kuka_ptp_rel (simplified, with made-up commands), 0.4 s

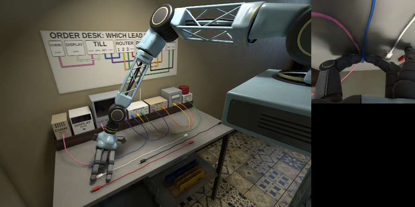R joints 2 79 33 95 -58 4 -103, 665 387 812, 7 48 -87, -96 26 7, 7, tips 0 -17 159, 30 116 163, 0 13 161, -30 94 176. Torso joints 734. Base. Camera 67 530 1366, 68 -62 -40, -68 -73 -2

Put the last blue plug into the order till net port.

PTP_REL {A1 -0.04, A2 -0.04, A3 -0.05, A4 0.04, A5 0.02, A6 -0.06, A7 0.03}
GRIP(10.8)
SET_thumb({thumb_x 0.0, thumb_y -5.4, thumb_z 2.0})
SET_index({index_x 0.0, index_y 2.1, index_z -1.1})
SET_middle({middle_x 0.0, middle_y 8.3, middle_z 3.0})
